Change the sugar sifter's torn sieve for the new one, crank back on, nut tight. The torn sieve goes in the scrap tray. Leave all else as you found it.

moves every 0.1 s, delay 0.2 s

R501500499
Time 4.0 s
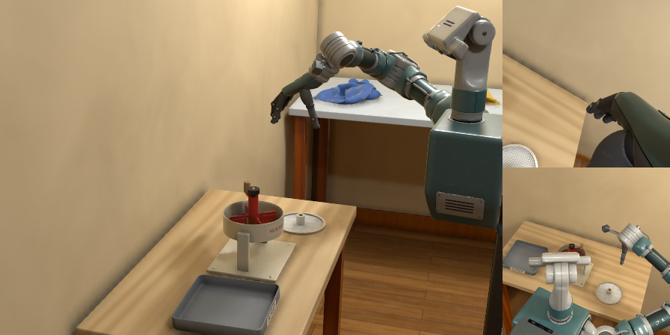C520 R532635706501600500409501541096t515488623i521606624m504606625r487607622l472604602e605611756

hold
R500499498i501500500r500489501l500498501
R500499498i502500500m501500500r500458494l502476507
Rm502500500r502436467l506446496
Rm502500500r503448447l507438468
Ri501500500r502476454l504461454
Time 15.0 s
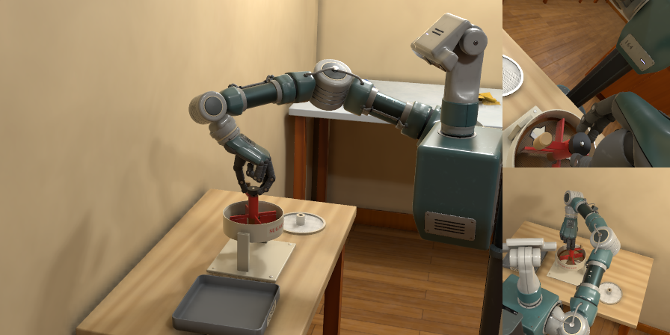C520 R505657644500600499600500494023t516526625i524566625m505563625r490543556l478542551e551602678

Rt500497499i500504500m501505500r500499502l500499502
Rt500497500i500502500r500499503l500499503
R500499499500508500500t500498500i500501500m501503500r500498507l501498506
R500499499500520500500t500500501r500500505l501499504e500514515
R500499500500535500500m501501500r500499503
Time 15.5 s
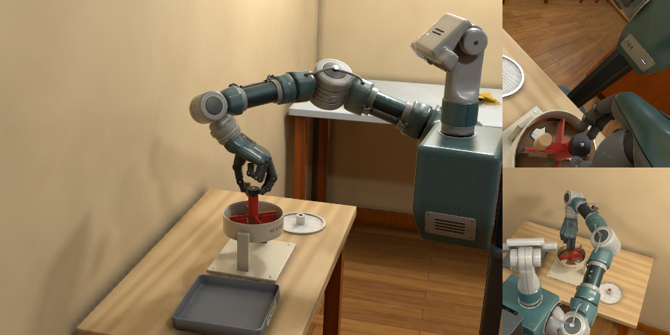C520 R505656645500600500600500494031t515523624i523570625m505568625r490542557l478541552e551602678

R501500501500547500500r500500502l500500502
R501498501500554500500t500501500r500500502e519509546
R501498500499557500500r500500502e524514552
R501499500499558500500r500500502l500500502
R501499499499558500500e535494544
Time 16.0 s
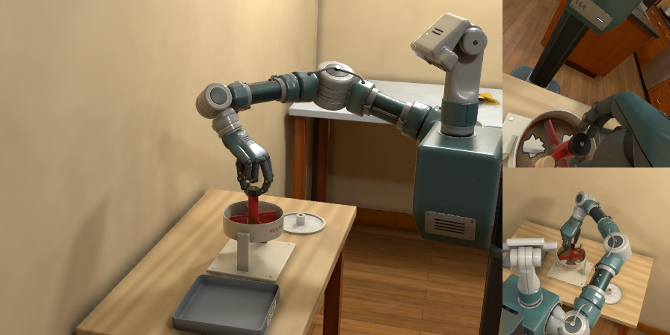C520 R505656645500600501577501436032t515523625i523570625m506570625r490541563l478540557e556606692

R501498498499557501500r500500502
R501499498499557501500l501499501e539474528
R501500499499556501500
R501500498499554500500e533452501
R501500497499552500500
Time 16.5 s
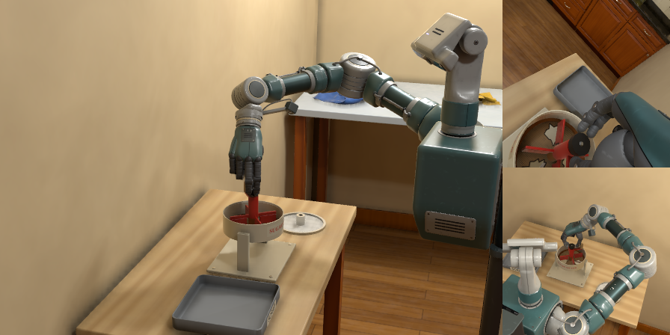C520 R505656645500600501486501401032t515523625i523570625m506570625r490541566l478540559e573602713

R501500497500549500500e523428457
R502500497500546500500
R502500498500540500500
R501500499500533500500
R500500501500529500500e506469431
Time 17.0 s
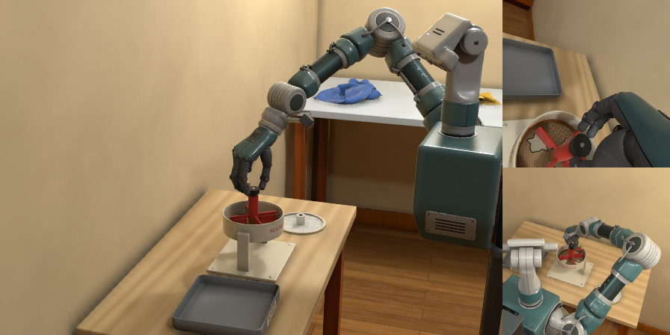C520 R505656645501600500414501449032t515523625i523570625m506570625r490541566l479539560e586571699

R500500501500529500500e504481445
R501500499500533500500e501489453
R501500498500539500500e498495458
R501500498500544500500e493501469
R500500498500550500500e483508484
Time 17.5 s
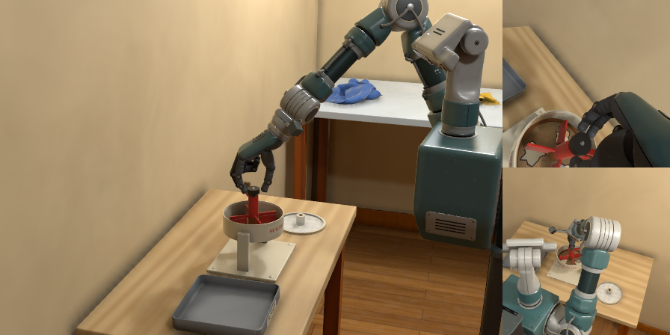C520 R505656645500600500400500503032t515523625i523570625m506570625r490541566l479539560e590555666

R500500498500554500500e472516497
R500500498500557500500e464523505
R501501499499558499500e458531510
R501500499499558499500e455538514
R501501499499557499500e454545517
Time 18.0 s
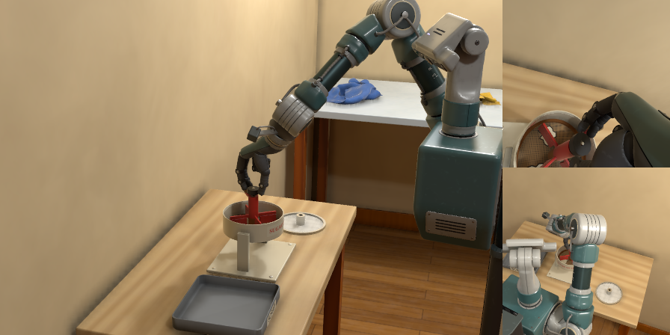C520 R505656645499600500439499579032t515523625i523570625m506570625r490541566l479539560e581560659

R501501498499557499500e456551519
R501502499499555499500t500505500i500496500m500497500e461553519
R502502500499546499500t500506500i500495500m500496500e469548518
R502502500499533499500i500495500m500496500e478539515
R502502500499517499500t500501500i500499500m500501500e488525511
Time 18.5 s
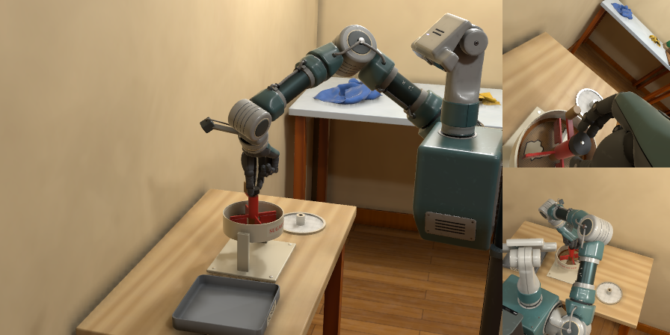C520 R505656644499600500534500594031t515524625i523569625m506570625r490541566l479539560e560582667

R501501500500502500500t501508498i499497499m500498499r500500499l500500499e494515509
R501500499500486500500t502516495i499494498m500495498r500500497l501500497e497513513
R501501500500472500500t503520494i499491498m500492498e498514519
R501500501500458500500t502518494i499491497r500500497
R501499500500448501500i499489497m500493498r500500497l501500497e517478517
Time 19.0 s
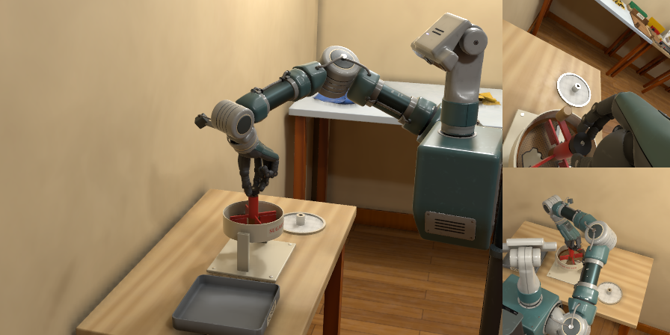C520 R505656644500600500554500584023t515528624i523567625m506566624r490541565l479539559e554594673

R501499500500444501500t501518494i499490497e524469519
R501499500501443500500t501514496i499492498m500495498r500500497
R501499500500443500500r500500497l500500498
R500499500500443500500l500500498
R500499500500443501500t501513497i499493499m500496499r500501497
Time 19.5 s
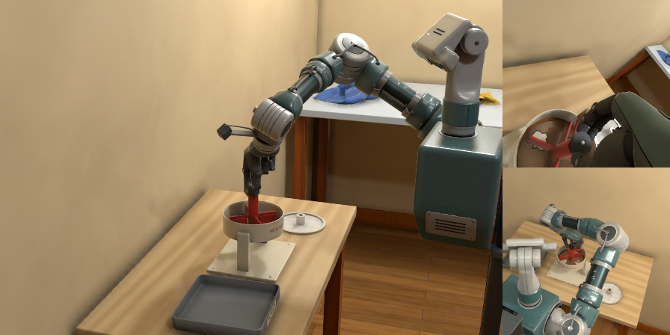C520 R505657645500600500469500595022t515529624i524566625m506565625r490540561l480539555e561587684

R500499499500443501500t501514496i499493498l500501498
R500499499500443501500t501517495i499492498m500495498e528520547
R500499499500444501500r499501499
R500498499500448501500t501516495r499501499l500501499
R500498499500451500500t501518494i498490497m500493497
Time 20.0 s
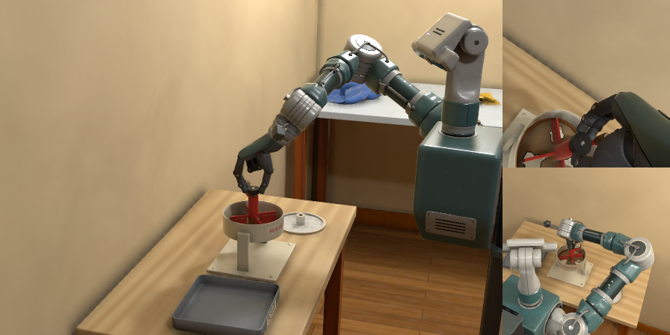C520 R505657645500600500403500525022t515529624i524566625m506565625r491541557l479540552e574593708

R500498498500454501500r500501499l500501500e508526518
R500498498500455501500r500501499l500501500
R500498498500455501500e491544508
R500498499501453501500
R500498499501451501500
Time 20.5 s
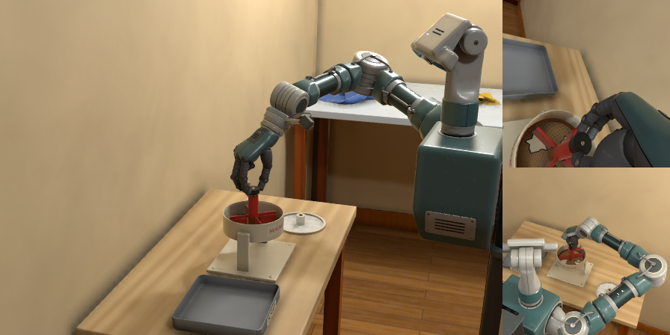C520 R505657645500600500418500443022t515529624i523566625m506566624r490542556l478541551e580606720

R500498498501447501500
R500498498500444500500
R501499498501443500500
R501499498501442500500e464504458
R501499498501442500500
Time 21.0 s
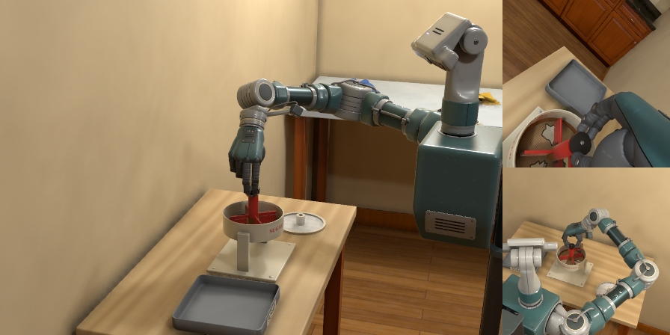C520 R505657645500600500493500400022t515529624i524566625m506565624r490543556l478542551e568624715

R502499497502443500500e470485452
R502499498502448500500e478475456
R502499498502453500500e484468459
R502499498502458500500e490460460
R502499498503462500500e496454460
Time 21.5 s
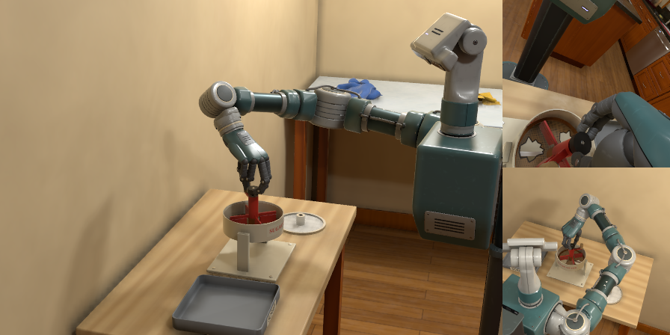C520 R505657645500600499579499438022t515529624i523566625m506565624r490543556l478542551e553620694

R502499499502469500500t500513497i499493499m500496499e499460464
R502499499502481500500t500504499i500498500m500499500
R502499499502492500500t499500500i500501500m500501500
R502500500t499499500i500501500m500502500
Rt499499500i500502500m500503500
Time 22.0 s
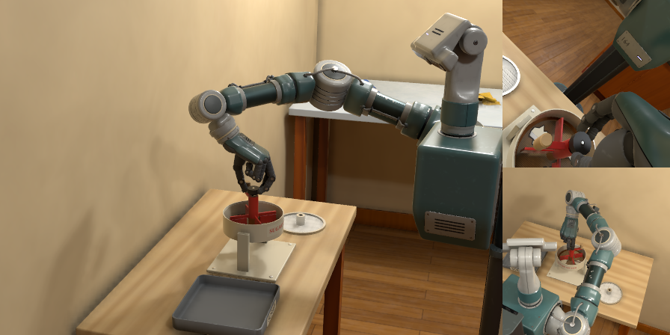C520 R505656644500600499600500491023t516528624i524567626m506565624r490543556l478542551e551602678

Rt499498500i500502500m500503500
hold
R501499499501503500500m500500499
R501499500500513500500m500499500e500508510
R501499500500527500500e503514522
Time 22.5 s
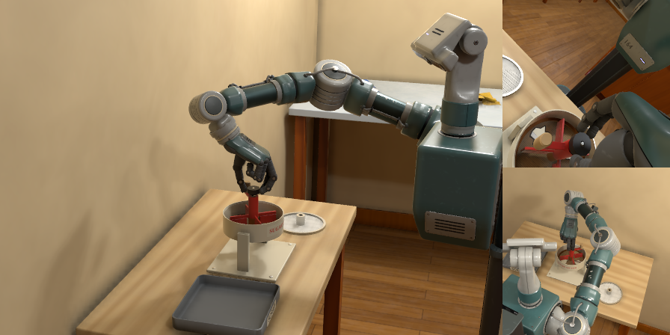C520 R505656644500600500600500493029t516525624i524569626m506569624r490543556l478542551e551602677

R501499501500542500500t500499500m500501501r500500503l500499503
R501499501500551500500l500499504
R501498500499556500500i500501500r500499503l500499503e522512550
R501499500499557500500m500501501r500498505l501498503
R500499500499557500500r500499504l501498503
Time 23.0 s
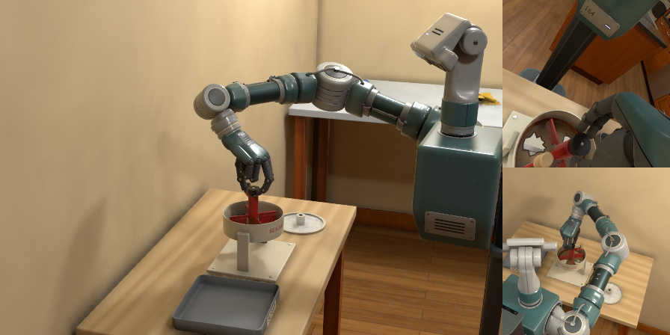C520 R505656645500600501582500443030t515524624i524569626m506569625r490542558l478541553e555606690

R501498499500557501500m500501500r500500504l501499503e537487540
R501499498500558501500r500500502
R501499498499557501500r500500502l500500502e539469523
R501499499499555501500r500500502
R501499499499552501500r500500502l500500502e531446492
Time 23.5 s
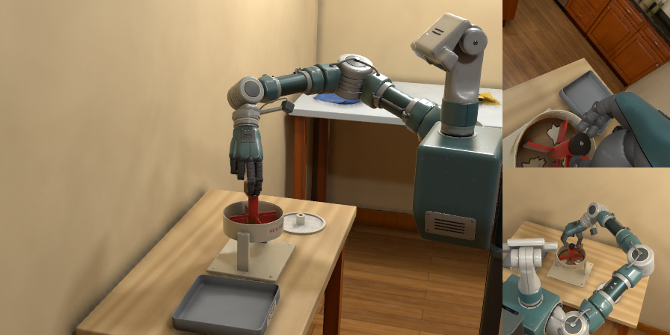C520 R505656645500600501495501400031t515524624i524570626m506570625r490541564l479539558e571603712

R501500497499550500500r500499501
R501500496500548500500r500499501
R502500497500543500500e516428425
R502500499500536500500
R501500500500531500500
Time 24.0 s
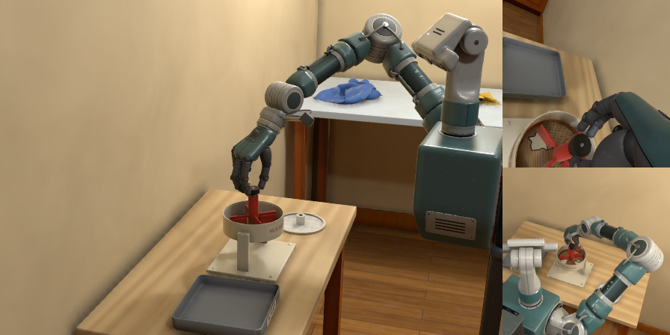C520 R505656645501600500418501443031t515524624i524570626m506570625r490540566l478539560e585575703

R500500501500529500500e505477440
R500500500500531500500e502487452
R501501499500536500500e500493457
R501500498500540500500e496497462
R501500497500546500500e488504476
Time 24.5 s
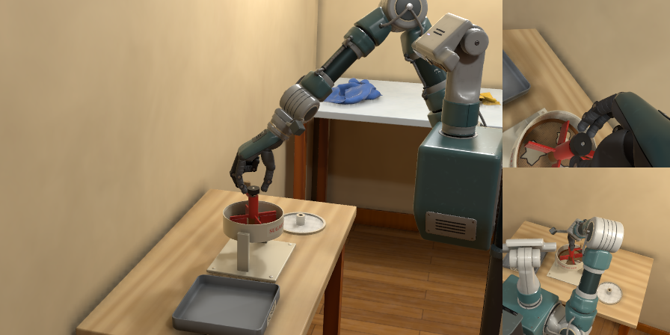C520 R505656645500600500400500497031t515524624i524570626m506570625r490540566l478539560e590556669

R500500498500552500500e478511492
R500501499500556500500e468520502
R500500499499557500500e461527509
R501500498499558500500e456534513
R501500498499558499500e454541515
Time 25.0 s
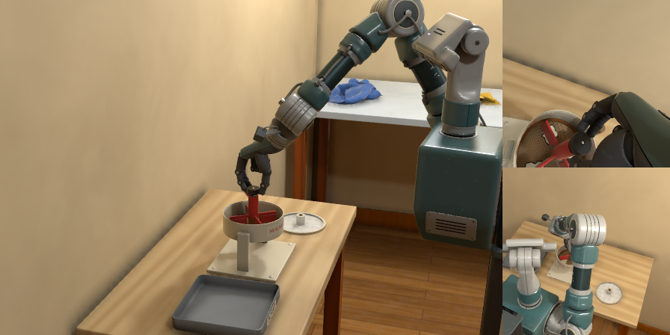C520 R505656645500600501431499572031t515524624i524570626m506570625r490540566l478539560e583559658

R501501499499557499500e454548517
R501501499499557499500t500501500i500498500m500499500e458553519
R501502500499550499500t500505500i500494500m500496500e465551519
R501502500499540499500e473545516
R502501500499525499500t500504500m500496500e484532514
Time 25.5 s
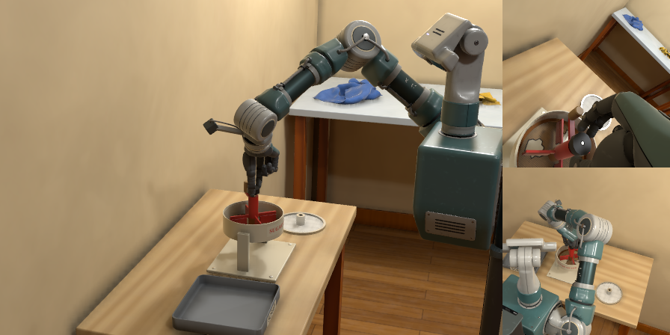C520 R505656644499600500524500597031t515524624i524570626m506570625r490540566l478539560e561579666

Rt500504499i499497499m500499499
R502501499500493500500t501511497i499494498m500496498r500500497l501501498e496513511
R502501499500479500500t502518494i499492497m499494497e497515517
R501500500500465500500t502518494i499491497r500500497l501500497e500514524
R501500500500452500500t501518494i498490497m500493498r500500497l501500497e511490520
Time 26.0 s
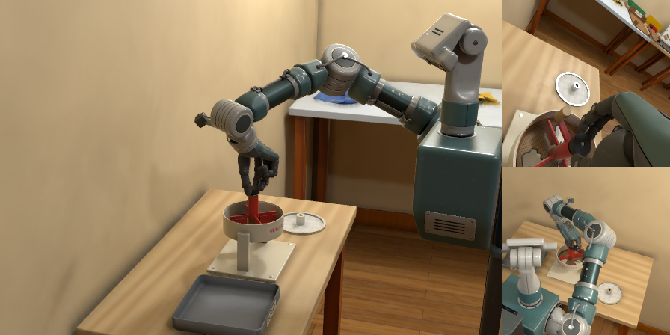C520 R505656645500600500556500583024t515527624i524566626m506566624r490540566l479539560e554592672

R501499500500445501500r500500497e521471517
R501499500501443501500t501517495r500500497l500500498e525472523
R501499500501443500500i499489497r500500497l500500498
R501499500500443500500
R500499500500443500500r500501497l500501498
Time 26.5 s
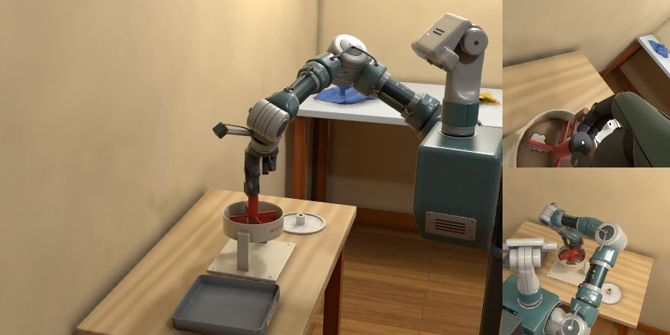C520 R505656645499600500478500598022t516529624i524566625m506565624r490540561l479540555e561587683

R500499500500443500500
R500499499501444500500
R500499499500444501500t501518495r499501499l500501498e527523545
R500498499500446501500
R500498499500450501500
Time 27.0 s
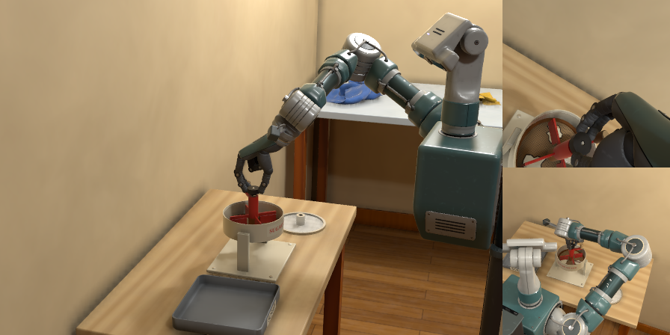C520 R505657645501600501406500534022t516528624i524566625m506565624r490541557l479540553e572592706

R500498499500453500500r500501499l500501499
R500498499500454500500
R500498498500454500500e495538510
R500498498500452500500e487547504
R500498499500450500500
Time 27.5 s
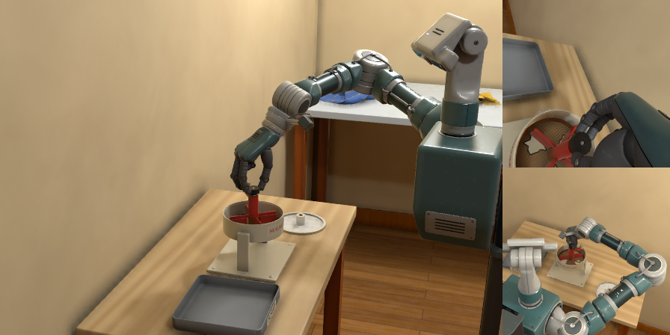C520 R505657645500600501410501456022t515529624i525566625m507566625r490542556l478542551e580605720

R500498499500447501500
R500498498500445501500
R501499498501443500500e464513466
R501499498501443500500
R501499498501442501500e466499456
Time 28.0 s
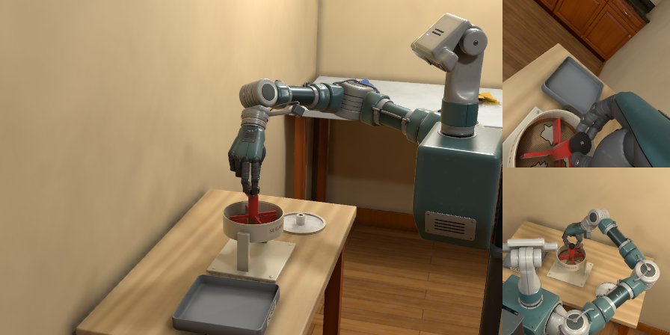C520 R505656645500600500486500401022t515529624i525566625m507566625r490542556l478542551e569623716

R502499498501443500500e469490453
R502499498501447500500e475477455
R502499498501453500500e482474460
R502500498501457501500t502517495i498491498m500494498r500501500e488464462
R502500498502462501500e494456462
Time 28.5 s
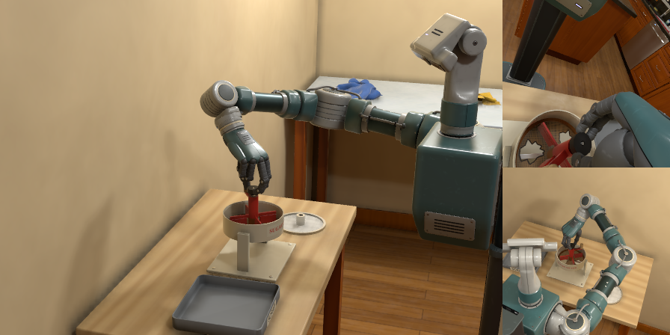C520 R505656645500600499575499434022t515528624i524565625m506565625r490542556l478542551e554621695

R502499499502467501500t502515496i498493498m500496499e498455463
R502500500501478500500t500506499i499497499m500498500e500472474
R501500500501490500500t499500500i501500500m500501500r500499500
R501500500501497500500t498499500i501501500m500502500
Rt498499500i500502500m500502500
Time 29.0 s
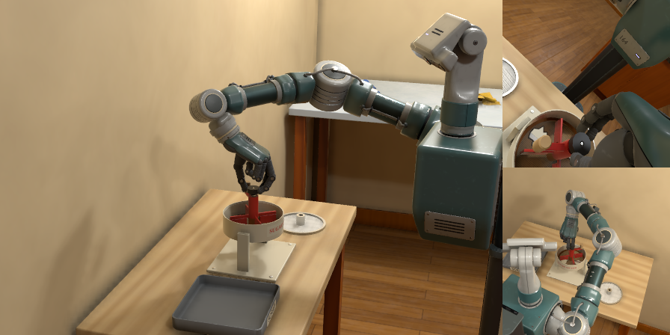C520 R505656644500600499599500489023t517527625i524566625m507565625r490543556l478542551e551602678

Rt499499500i500502500m500503500
Rt499498500i500503500m500503500
Rt499498499
hold
R501500500500504500500r500499504l500498503
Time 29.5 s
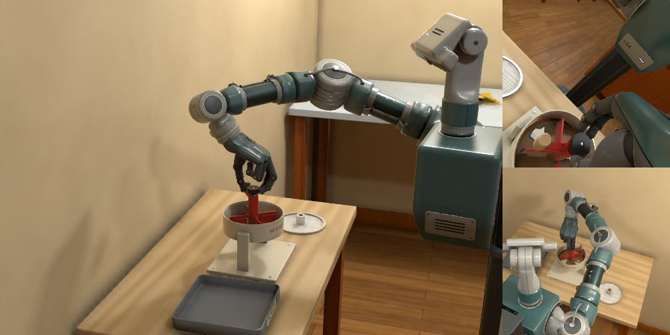C520 R505656644500600500600500492029t515524625i525569626m507569625r490542556l478542551e551602677

R501500500500515500500i499500500l500499503e501508511
R501500500500528501500m500501500r500499507l501498506
R501500500500542501500l501499503
R501499501500552500500i500501500r500500504e515513545
R501499501499556500500r500500502l500500502e520520553
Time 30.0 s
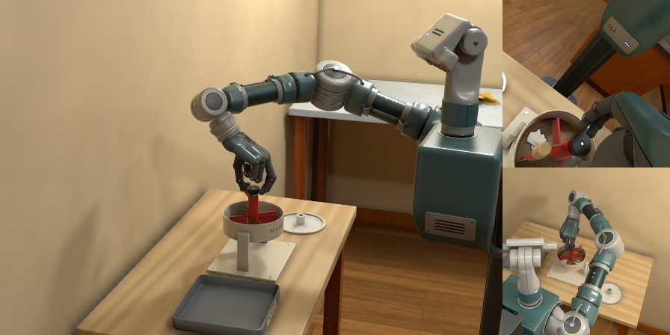C520 R505656645499600501594501466032t515523624i524570626m507570625r490541562l478540555e552604682

R500499501499557500500r500500502
R501498499499557500500r500500502
R501498498499557501500l500500502e537487539
R501499498499557501500
R501499499499556501500e538469521
